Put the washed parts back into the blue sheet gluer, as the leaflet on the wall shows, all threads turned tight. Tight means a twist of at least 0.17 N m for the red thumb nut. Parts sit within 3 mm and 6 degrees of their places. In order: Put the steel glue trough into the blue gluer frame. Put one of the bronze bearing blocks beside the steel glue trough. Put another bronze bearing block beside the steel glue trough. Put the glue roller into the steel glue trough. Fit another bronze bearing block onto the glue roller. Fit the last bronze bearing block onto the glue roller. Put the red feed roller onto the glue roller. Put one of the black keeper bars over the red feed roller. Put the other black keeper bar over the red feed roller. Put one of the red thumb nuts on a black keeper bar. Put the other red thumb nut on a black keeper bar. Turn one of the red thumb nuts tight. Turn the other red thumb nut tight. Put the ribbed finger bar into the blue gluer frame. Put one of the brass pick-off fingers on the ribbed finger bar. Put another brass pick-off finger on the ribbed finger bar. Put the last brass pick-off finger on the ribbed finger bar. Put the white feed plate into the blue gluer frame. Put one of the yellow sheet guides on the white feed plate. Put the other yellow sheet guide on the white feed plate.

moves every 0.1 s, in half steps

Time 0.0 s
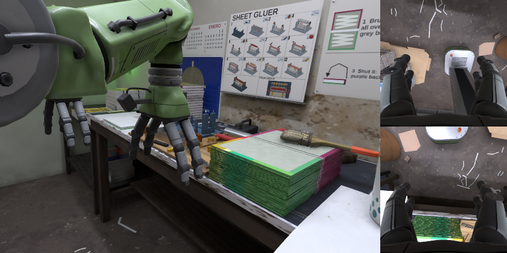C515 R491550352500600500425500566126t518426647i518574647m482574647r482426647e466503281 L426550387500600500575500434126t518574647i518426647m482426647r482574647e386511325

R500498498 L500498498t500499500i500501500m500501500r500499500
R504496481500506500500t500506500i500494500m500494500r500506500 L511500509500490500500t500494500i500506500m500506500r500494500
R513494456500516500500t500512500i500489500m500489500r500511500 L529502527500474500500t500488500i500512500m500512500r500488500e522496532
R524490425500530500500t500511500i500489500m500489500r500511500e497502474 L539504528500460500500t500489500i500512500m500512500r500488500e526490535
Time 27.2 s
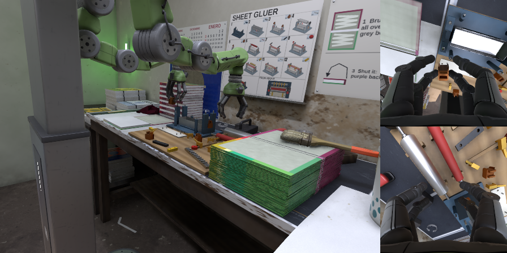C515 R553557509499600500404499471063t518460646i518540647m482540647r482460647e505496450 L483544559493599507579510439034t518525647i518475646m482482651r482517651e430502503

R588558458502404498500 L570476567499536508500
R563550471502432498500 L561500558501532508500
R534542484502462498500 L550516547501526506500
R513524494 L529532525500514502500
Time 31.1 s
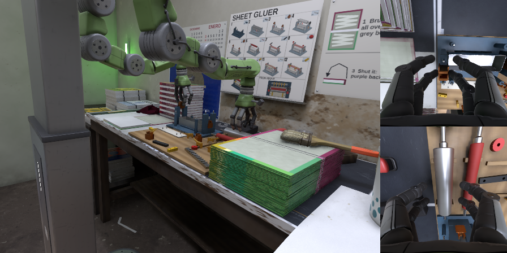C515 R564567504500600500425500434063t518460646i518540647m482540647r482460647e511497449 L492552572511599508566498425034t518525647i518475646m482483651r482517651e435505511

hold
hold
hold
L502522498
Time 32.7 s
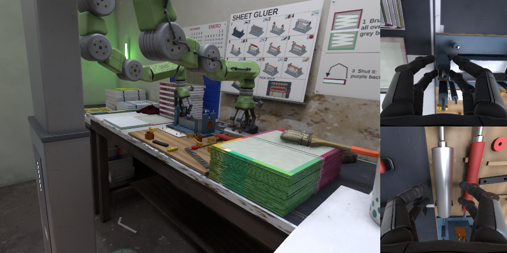C515 R563570504500600500425500434059t518462647i518538647m482538647r482462647e511498449 L493567571512599508566498425034t518525647i518475646m482482651r482517651e434511510

R502540498t500505500i500495500m500495500r500505500 Lt500502500i500498500m500499500
R502536500t500505500i500495500m500495500r500505500 Lt500503500i500497500m500499499r500503500
R504530500t500505500i500495500m500495500r500505500 Lt500503500i500496500m500499499r500504500
R502520500t500505500i500495500m500495500r500505500 L500506500t500503500m500497499r500505500
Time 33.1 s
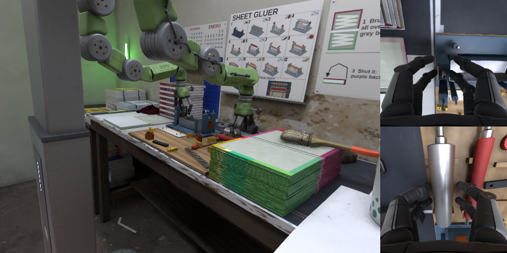C515 R563577504500600500425500434047t518468647i518532647m482532647r482468647e511500449 L493567571512599508566498425039t518528647i518473646m482479651r482517650e434511510

Rt500505500i500495500m500495500r500505500 Lt500501500i500499500r500506501
Rt500499500i500495500m500495500r500505500 Lt500498500i500502500m500498500r500506501
Rt500499500i500495500m500495500r500501500 Lt500496500i500503500r500506501
Ri500499500m500494500 Lt500495500i500505500r500507501
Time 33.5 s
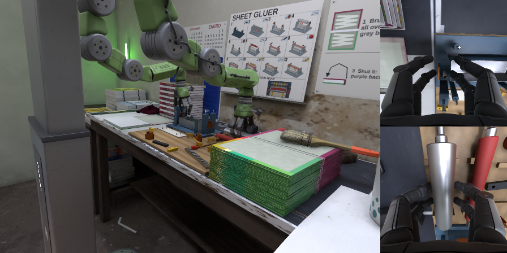C515 R563578504500600500425500434042t518469647i518528647m482528647r482470647e511501449 L492567571512599508566498425038t518527647i518473646m482477650r482521650e434511510

Rt500512497i500486496m500486496r500515496 Lm500501499r500503500
Rt500522493i500472489m500472489r500531489 Li500502500m500500498r500500498
Rt500530488i500461481m500462481r500541481 Lm500496497r500501497
Rt500528489 Lm500497497
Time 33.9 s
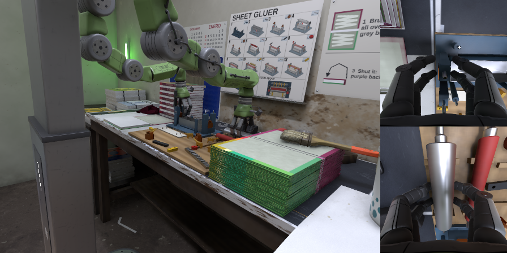C515 R563578504500600500425500434037t518472646i518525646m482525646r482472646e511501449 L492568571511599508566498425032t518524647i518476646m482477648r482524649e433511510

Rr500539482 Lr500501498
Lm500500499
hold
R502496498 Lm500501500
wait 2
R500478500 L500474498
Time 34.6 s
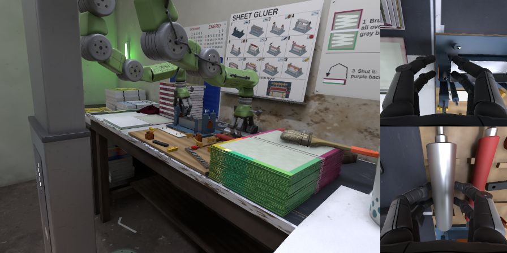C515 R563578504500600500425500434037t518473646i518525646m482525646r482473646e511501449 L492568572511599508566498425032t518524647i518476646m482476646r482524647e433511510

R500458500 L500446496
R502430500 L495418491498498500500
R502410498 L488408479498496502500
R500400498 L474418465496490502500
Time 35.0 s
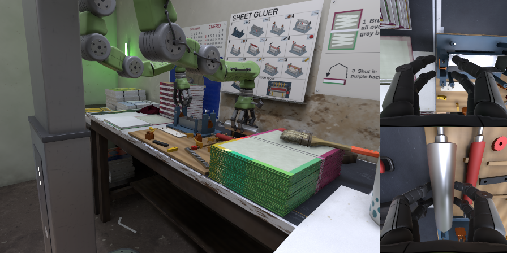C515 R563567504500600500425500434037t518473646i518525646m482525646r482473646e511498448 L491554570511599507567498426032t518524647i518476646m482476646r482524647e433507510

R496402500 L462442448496486504500
R479416514e491460511 L446474428495480507500e482496480
R459430533 L432494411493476509500
R437444549 L420506398493472507500
